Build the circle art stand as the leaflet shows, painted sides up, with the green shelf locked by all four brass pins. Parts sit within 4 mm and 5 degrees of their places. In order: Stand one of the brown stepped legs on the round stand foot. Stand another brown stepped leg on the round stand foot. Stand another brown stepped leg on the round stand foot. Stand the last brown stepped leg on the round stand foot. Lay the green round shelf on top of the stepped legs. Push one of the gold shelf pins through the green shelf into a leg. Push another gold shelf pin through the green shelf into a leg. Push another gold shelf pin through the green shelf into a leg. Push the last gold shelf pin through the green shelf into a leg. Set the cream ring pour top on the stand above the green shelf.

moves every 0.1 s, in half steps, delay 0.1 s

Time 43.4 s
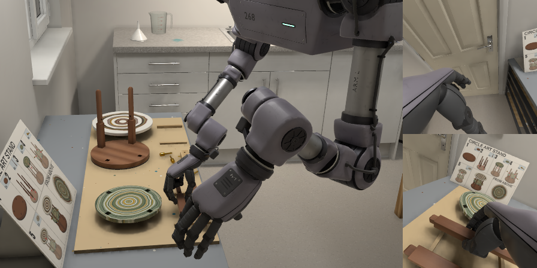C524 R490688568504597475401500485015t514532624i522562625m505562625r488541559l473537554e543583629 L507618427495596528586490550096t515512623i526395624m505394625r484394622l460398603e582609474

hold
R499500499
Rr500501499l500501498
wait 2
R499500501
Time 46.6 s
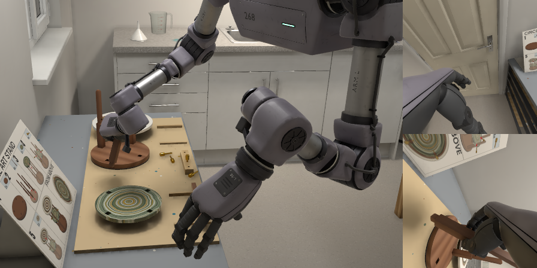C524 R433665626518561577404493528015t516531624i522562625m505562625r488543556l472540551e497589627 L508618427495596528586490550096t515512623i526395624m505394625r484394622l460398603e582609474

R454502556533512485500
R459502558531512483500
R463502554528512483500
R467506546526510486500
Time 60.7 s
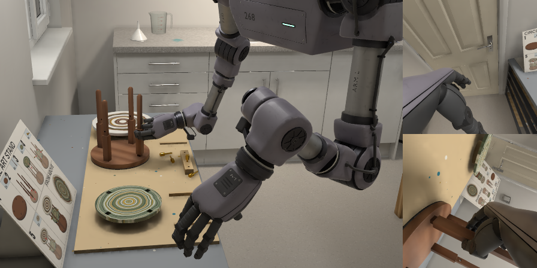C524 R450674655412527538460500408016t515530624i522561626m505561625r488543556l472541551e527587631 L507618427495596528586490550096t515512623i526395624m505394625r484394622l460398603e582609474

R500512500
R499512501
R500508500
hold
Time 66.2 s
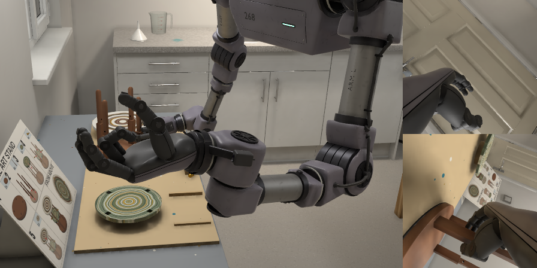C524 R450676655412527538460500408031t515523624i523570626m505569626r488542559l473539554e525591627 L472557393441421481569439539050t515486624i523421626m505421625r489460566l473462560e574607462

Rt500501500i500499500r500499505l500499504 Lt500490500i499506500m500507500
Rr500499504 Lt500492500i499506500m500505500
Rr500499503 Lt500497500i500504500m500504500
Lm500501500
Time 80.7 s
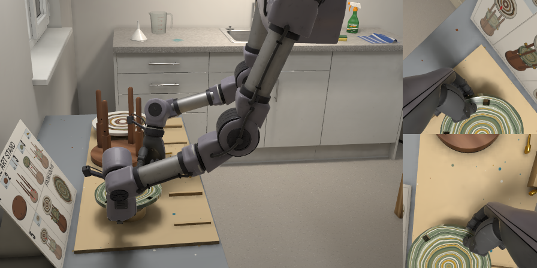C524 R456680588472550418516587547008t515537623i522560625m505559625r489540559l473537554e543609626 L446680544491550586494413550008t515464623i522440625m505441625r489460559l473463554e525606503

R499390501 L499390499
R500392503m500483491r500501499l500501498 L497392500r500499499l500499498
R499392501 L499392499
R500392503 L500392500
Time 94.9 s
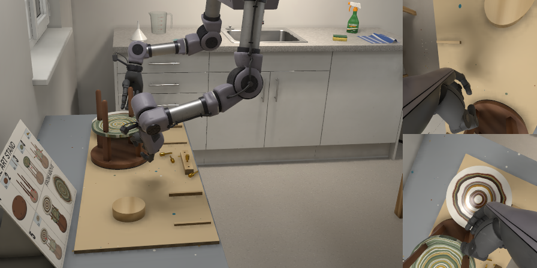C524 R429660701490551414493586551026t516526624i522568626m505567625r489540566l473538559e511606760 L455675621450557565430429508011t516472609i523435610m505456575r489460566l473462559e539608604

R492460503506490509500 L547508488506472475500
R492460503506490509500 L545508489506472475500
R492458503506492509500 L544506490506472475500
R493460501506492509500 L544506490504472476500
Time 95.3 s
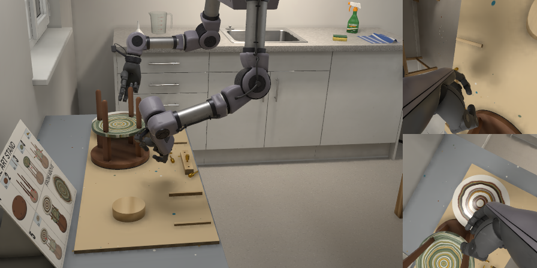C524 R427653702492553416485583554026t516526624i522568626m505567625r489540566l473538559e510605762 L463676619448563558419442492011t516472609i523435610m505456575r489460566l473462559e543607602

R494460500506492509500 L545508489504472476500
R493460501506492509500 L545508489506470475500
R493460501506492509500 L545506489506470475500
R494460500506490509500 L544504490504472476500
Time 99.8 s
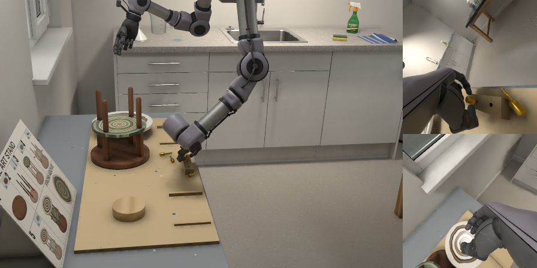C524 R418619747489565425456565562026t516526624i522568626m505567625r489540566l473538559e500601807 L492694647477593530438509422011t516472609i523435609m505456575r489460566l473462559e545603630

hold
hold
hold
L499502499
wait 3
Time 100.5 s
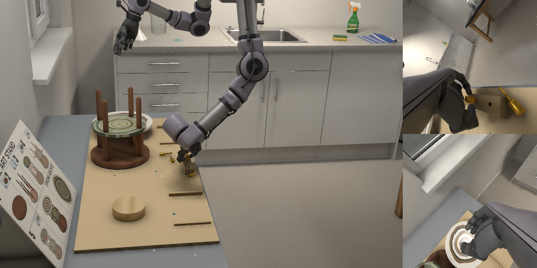C524 R418619747489565425456565563026t516526624i522568626m505567625r489540566l473538559e500601807 L492694647477593530438509422011t516472609i523435609m505456575r489460566l473462559e544603630

Lt500499500i500502500
Lt500495500i500505500
hold
Li500505500
Li500505500
Lt500498500i500505500
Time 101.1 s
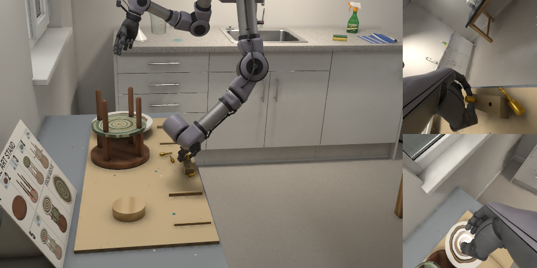C524 R418619747489565425456565563026t516526624i522568626m505567625r489540566l473538559e500601807 L492694647477593530438509422004t516467609i522441610m505456575r489460566l473462559e544603630

Lt500500499i500501499m500500499
L501500499t501496497i500503497m500500497r500499498l500500498
L501498499t501494496i500505496r500500497
L500490500m500500497r500500497l500500497
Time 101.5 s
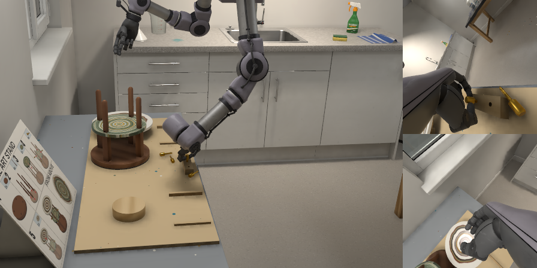C524 R418619747489565425456565563026t516526624i522568626m505567625r489540566l473538559e500601807 L492694647477593530438509422003t516467608i522442609m505456573r489460565l473462559e544603630

L500478500t500493498i499507498m500500497r500500497
L500470500m500500497r500500497l500500498
L500462500t501493498i499507497m500500497r500500497l500500498
L500460500m500500497r500499497l500500498
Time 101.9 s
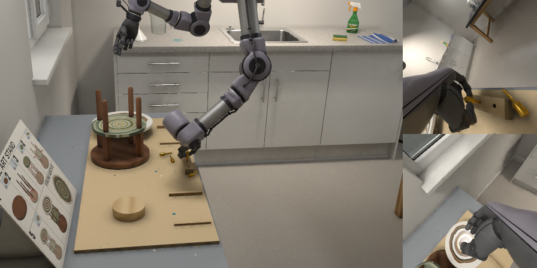C524 R418619747489565425456565562026t516526624i522568626m505567625r489540566l473538559e500601807 L492690647477593529438509422002t515466608i522443609m505456569r489460561l473462556e547602629

L500460500
L500474500m500500497r500499498l500499498
hold
Lt502493497m500500497r500499498l500499498
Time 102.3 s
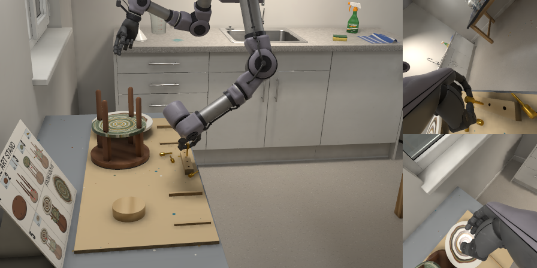C524 R418619747489565425456565562026t516526624i522568626m505567625r489540566l473538559e500601807 L492683647477593529438509422001t515466608i522443609m505456566r488459558l473462553e551600626

hold
L500498500
L497486500500502506500m500499499r500499499l500499499
L493476499501506513500
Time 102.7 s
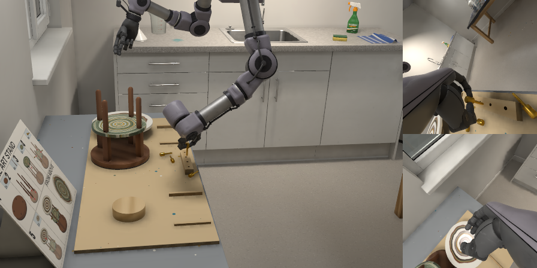C524 R418619747489565425456565563026t516526624i522568626m505567625r489540566l473538559e500601807 L492682647476593530438509422001t515466608i522443609m505456563r488458556l473461551e551600626

L487480499503510523500
L482488498504514530500
L480494500503516534500
L482496498503516534500
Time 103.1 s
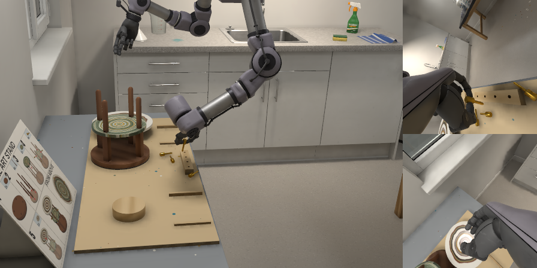C524 R418619747489565425456565562026t516526624i522568626m505567625r489540566l473538559e500601807 L488678647461586534430497429002t515466608i522443609m505455563r488457555l472460551e554598624

L483496500501516535500
L482496498501516535500
L480496500503516537500
L480498500501516535500
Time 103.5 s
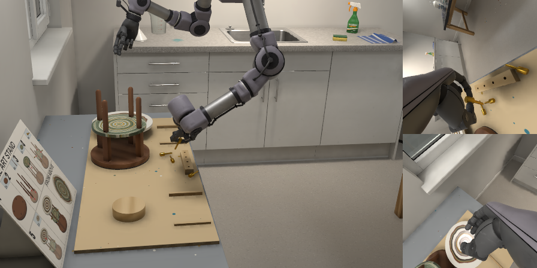C524 R418619747489565425456565562026t516526624i522568626m505567625r489540566l473538559e500601807 L484677647448575540425482436002t515466608i522443609m505455563r488457555l472460551e556597624

L482498498501516535500
L482496498500516537500
L482496498498514535500
L480494500500514537500
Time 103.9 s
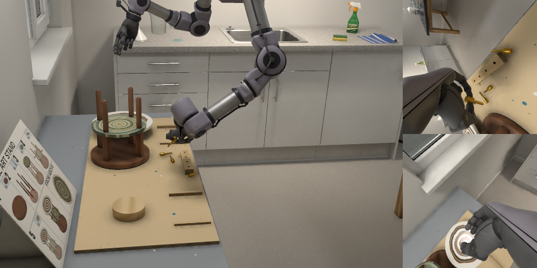C524 R418619747489565425456565562026t516526624i522568626m505567625r489540566l473538559e500601807 L480676648435559548425463445002t515466608i522443609m505455563r488457555l472460551e558597624

L480494500500514537500
L480494500498514535500
L482494501498514535500
L482494501498514535500
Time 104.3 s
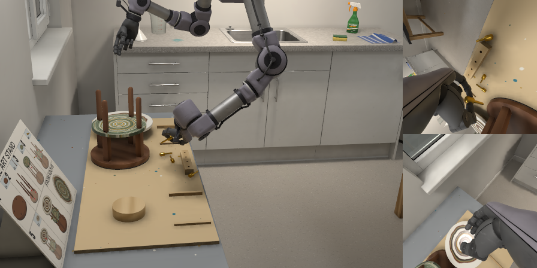C524 R418619747489565425456565562026t516526624i522568626m505567625r489540566l473538559e500601807 L475674648428542555432444452002t515466608i522443609m505455563r488457555l472460551e558597625

L482494501497514537500
L482492501497514537500
L480492503497512537500
L482492501496512535500
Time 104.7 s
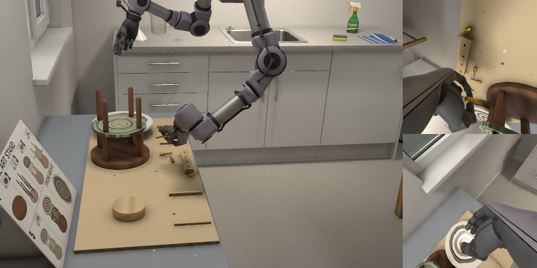C524 R418619747489565425456565563026t516526624i522568626m505567625r489540566l473538559e500601807 L471672649425523562444427460002t515466608i522443609m505455563r488457555l472460551e558598626

L480490503496512535500
L479490501494512537500
L480492503494510534500
L480492506496510530500t503493497
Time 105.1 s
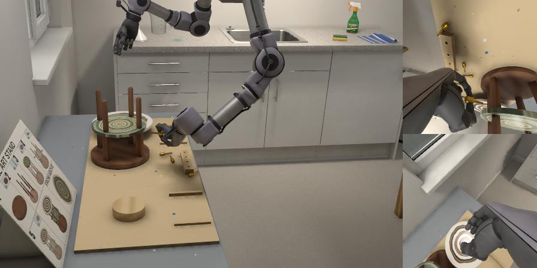C524 R418619747489565425456565563026t516526624i522568626m505567625r489540566l473538559e500601807 L467669649427506568462414467002t515466608i522443609m505455563r488457555l472460551e557599628

L476494510497506520500
L470494513499504513500
L477498508
L492500503
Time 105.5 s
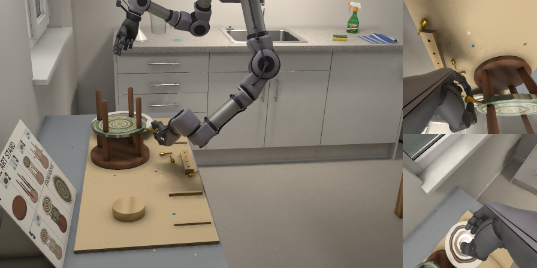C524 R418619747489565425456565563026t516526624i522568626m505567625r489540566l473538559e500601807 L462668651430497571472409469002t516466608i522443609m505455563r488457555l472460551e554601630

hold
hold
L490498504
L484498507500502500500
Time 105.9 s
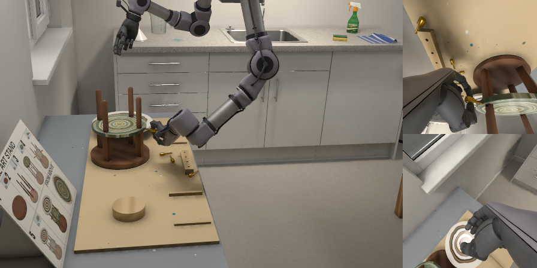C524 R418619747489565425456565562026t516526624i522568626m505567625r489540566l473538559e500601807 L462668651430497571472409470002t516466608i522443609m505455563r488457555l472460551e553601631

L484500507
L491500506
L493500504
L492500503
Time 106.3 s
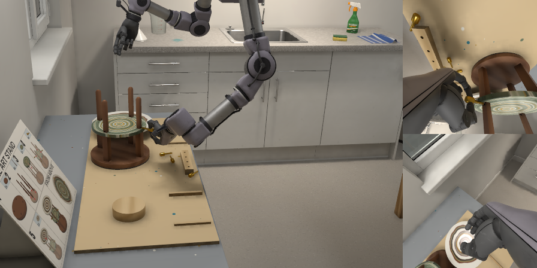C524 R418619747489565425456565563026t516526624i522568626m505567625r489540566l473538559e500601807 L459668653431497572472409470002t516466608i522443609m505455563r488457555l472460551e551602632

L492500503
L494500503
hold
L499500501
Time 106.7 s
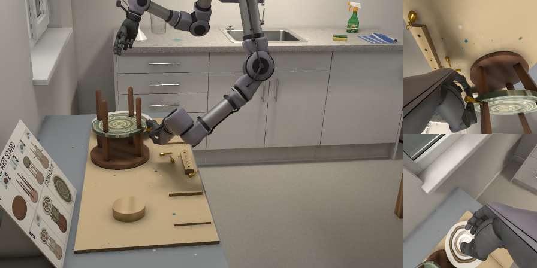C524 R418619747489565425456565563026t516526624i522568626m505567625r489540566l473538559e500601807 L457668653431497572472409470002t516466608i522443609m505455563r488457555l472460551e549603632

hold
hold
L496500501
L490500504
L486500506
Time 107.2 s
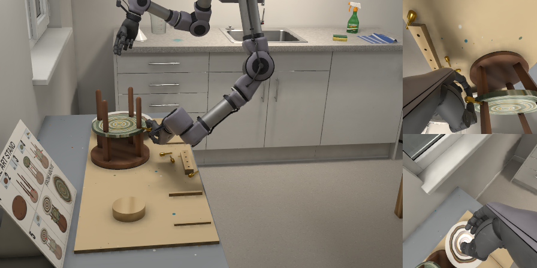C524 R418619747489565425456565562026t516526624i522568626m505567625r489540566l473538559e500601807 L457668654431497572472409470002t516466608i522443609m505455563r488457555l472460551e549603632

L486502506
L487502504
L487500504
L493500504
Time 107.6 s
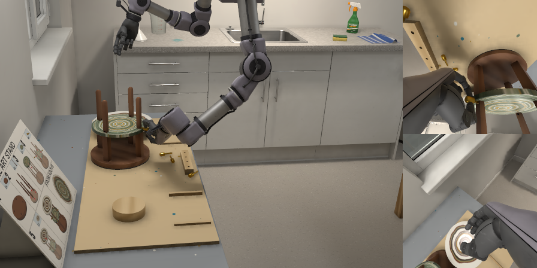C524 R418619747489565425456565563026t516526624i522568626m505567625r489540566l473538559e500601807 L454668655431497572472409470002t516466608i522443609m505455563r488457555l472460551e547604633

hold
L500500500
hold
Lt502495498i500506497
Lt501498499i500502499
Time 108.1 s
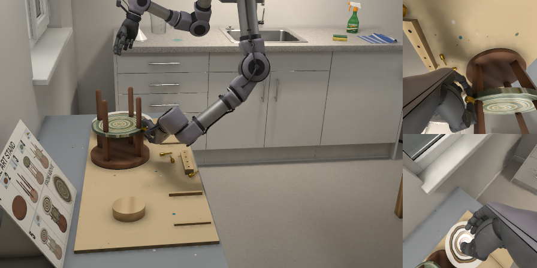C524 R418619747489565425456565562026t516526624i522568626m505567625r489540566l473538559e500601807 L453668655431497572472409470002t516466608i522443609m505455563r488457555l472460551e546604633

Lt500501500i500499500
hold
Lt500501500i500499500
Lt500501500
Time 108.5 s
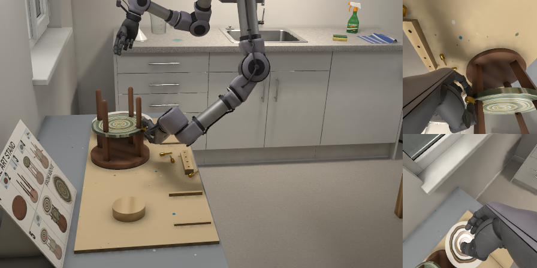C524 R418619747489565425456565562026t516526624i522568626m505567625r489540566l473538559e500601807 L453668655431497572472409470004t516468608i522442610m505455563r488457555l472460551e546604633

Lt500503500i500497500
Lt500505500i501493500m500501503r500501503l500501502
Lt500504500i501494500m500501506r500503506l501502505
Lt500501500i500497500m500500506r500502507l501502505
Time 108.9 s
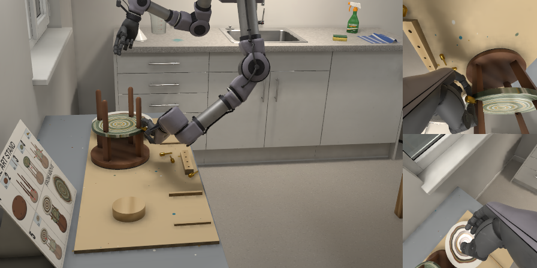C524 R418619747489565425456565562026t516526624i522568626m505567625r489540566l473538559e500601807 L453668655431497572472409470009t516471608i522438610m505456563r488457556l472460551e546604633

L504500499m500500506r500501506l500501505
L526500489m500500506r500500505l500500504
L551500478
L564502471504494493500l500500502
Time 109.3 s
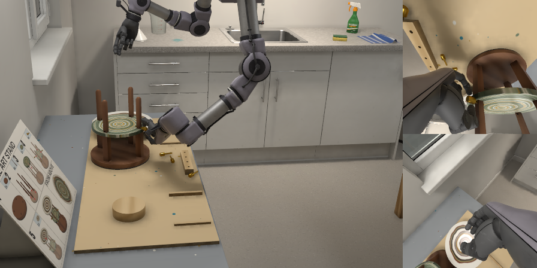C524 R418619748489565425456565563026t516526624i522568626m505567625r489540566l473538559e500601807 L455668655431497572472409470011t516472608i522435610m505456572r489460564l473462558e548604633

L558504473509486486500m500500501
L544506482513480479500
L530508487516478476500
L518508490516476476500
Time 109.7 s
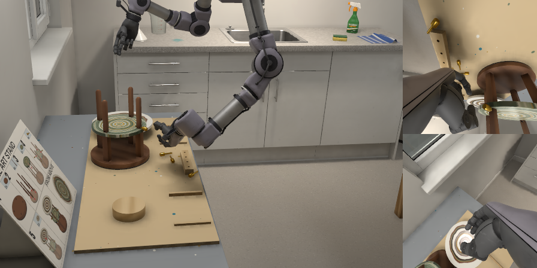C524 R418619747489565425456565562026t516526624i522568626m505567625r489540566l473538559e500601807 L466669649425501566467413463011t516472608i522435610m505456574r489460566l473462560e557600630

L516510490516476473500
L514508492516476473500
L513508493516476473500
L513508493516476476500
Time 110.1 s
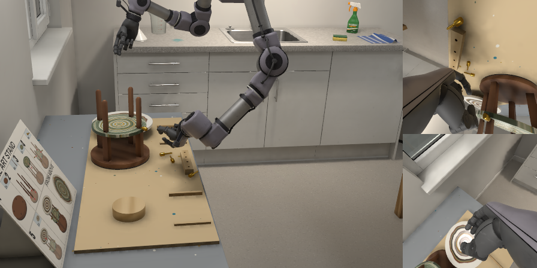C524 R418619747489565425456565562026t516526624i522568626m505567625r489540566l473538559e500601807 L470671646415509552459426447011t516472608i522435610m505456574r489460566l473462560e561598630

L513508493516476476500
L511508492517476475500
L510508493516476473500
L510508493516474473500
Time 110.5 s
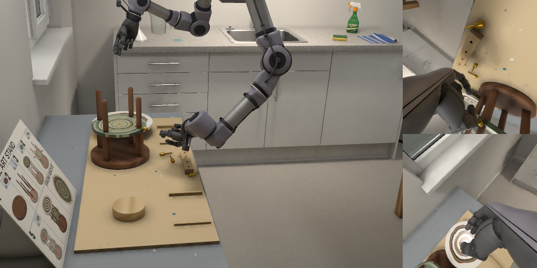C524 R418619747489565425456565562026t516526624i522568626m505567625r489540566l473538559e500601807 L472673644410521537457442430011t516472608i522435610m505456574r489460566l473462560e564597630

L511508494516474476500
L510508493516474476500
L510508493517476475500
L510508493517476475500
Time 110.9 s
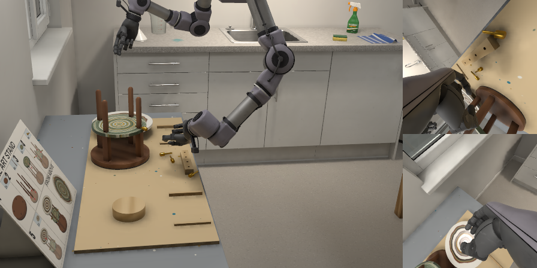C524 R418619747489565425456565562026t516526624i522568626m505567625r489540566l473538559e500601807 L474675642409533525462456419011t516472608i522435610m505456574r489460566l473462560e565597631

L511508492517476475500
L510508493516474476500
L509506492516476476500
L507506493516476476500
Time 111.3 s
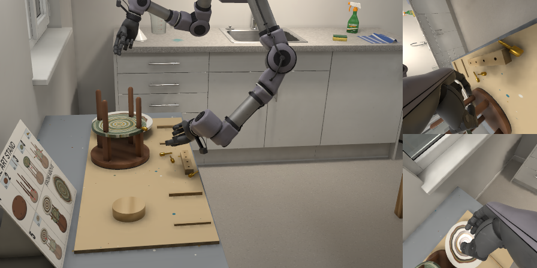C524 R418619747489565425456565562026t516526624i522568626m505567625r489540566l473538559e500601807 L476678640414549513472475407011t516472608i522435610m505456574r489460566l473462560e567596631

L509506492516474473500
L510508493514474475500
L510508493514476477500
L506504494510486487500
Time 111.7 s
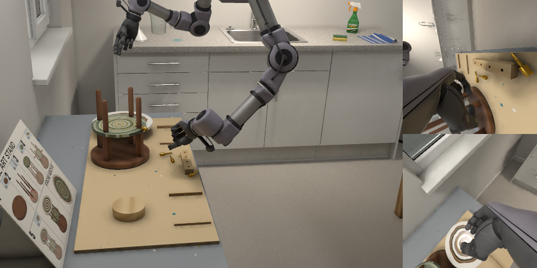C524 R418619747489565425456565562026t516526624i522568626m505567625r489540566l473538559e500601807 L478679638421562505485488402011t516472608i522435610m505456574r489460566l473462560e568595630

L501502499
hold
L500500500500500500500
hold
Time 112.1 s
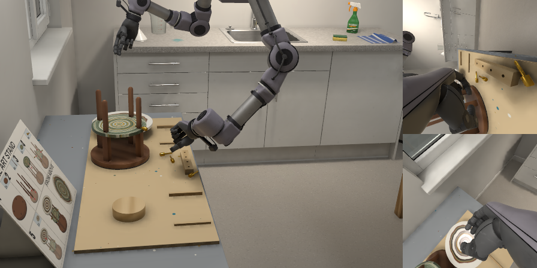C524 R418619747489565425456565563026t516526624i522568626m505567625r489540566l473538559e500601807 L479680638425566503490493401011t516472608i522435610m505456574r489460566l473462560e568595630

L501500499500498497500
L503504497507490490500
L506506494513480482500
L509506492514476477500
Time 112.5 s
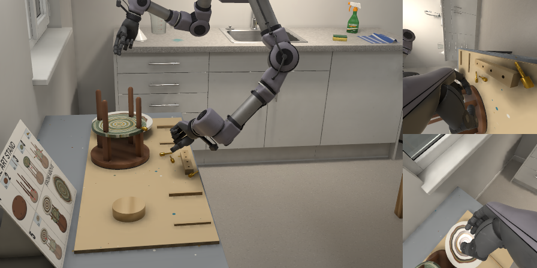C524 R418619747489565425456565563026t516526624i522568626m505567625r489540566l473538559e500601807 L480681637427568502493495400011t516472608i522435610m505456574r489460566l473462560e568595630

L510506493516474476500
L509506492516474476500
L509506492516474476500
L509506492516474476500
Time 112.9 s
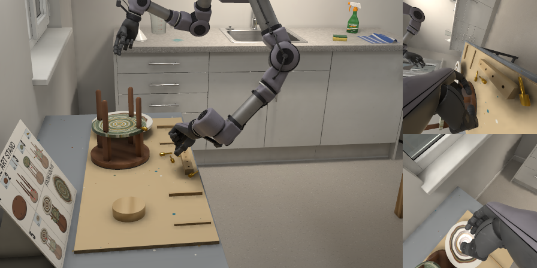C524 R418619747489565425456565562026t516526624i522568626m505567625r489540566l473538559e500601807 L482682636440580497512506401011t516472608i522435610m505456574r489460566l473462560e569594629

L509506492516474476500
L509506492514474477500
L510508490514474477500
L511508492516472476500
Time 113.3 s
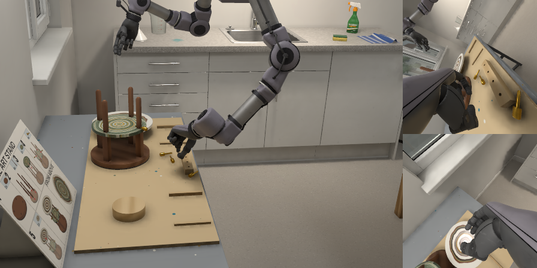C524 R418619747489565425456565562026t516526624i522568626m505567625r489540566l473538559e500601807 L485684633457590497534513407011t516472608i522435610m505456574r489460566l473462560e569594628

L509506492516474476500
L510506490516474476500
L510506490514472477500
L511508492514472477500
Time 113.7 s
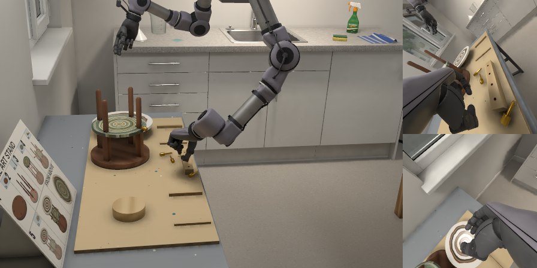C524 R418619747489565425456565562026t516526624i522568626m505567625r489540566l473538559e500601807 L487686632471596500551515416011t516472608i522435610m505456574r489460566l473462560e569593627

L511506492514472477500
L510506490514472477500
L511506492514472477500
L511506492514472477500
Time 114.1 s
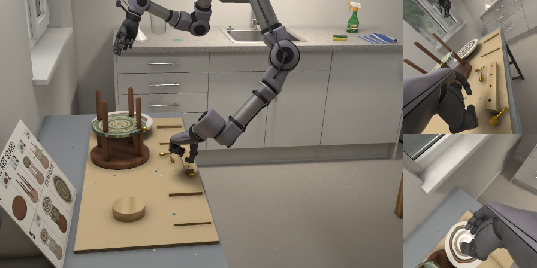C524 R418619747489565425456565562026t516526624i522568626m505567625r489540566l473538559e500601807 L490688630489599507572513432011t516472608i522435610m505456574r489460566l473462560e568593625

L510506490514474477500
L511506489514474477500
L513506490514472477500
L513506490514470477500
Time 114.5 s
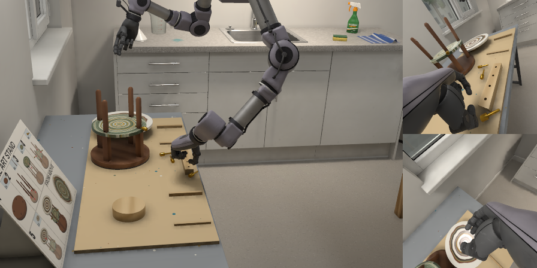C524 R418619747489565425456565562026t516526624i522568626m505567625r489540566l473538559e500601807 L493689628503599516585506448011t516472608i522435610m505456574r489460566l473462560e567592624

L511506492514472477500
L511506492513474479500
L510506493510478482500
L509504494509482486500
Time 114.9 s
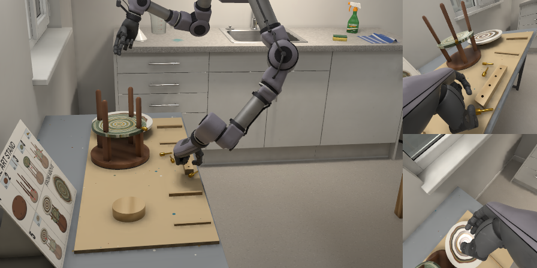C524 R418619747489565425456565562026t516526624i522568626m505567625r489540566l473538559e500601807 L496690627513596526593497464011t516472608i522435610m505456574r489460566l473462560e567592623

L506502494507486487500
L503502497504492493500
hold
hold
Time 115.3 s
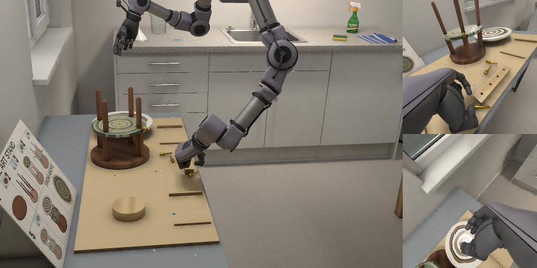C524 R418619747489565425456565562026t516526624i522568626m505567625r489540566l473538559e500601807 L497690626518593533596490474011t516472608i522435610m505456574r489460566l473462560e566592622

hold
L501520499
L501540499501498501500
L500548503
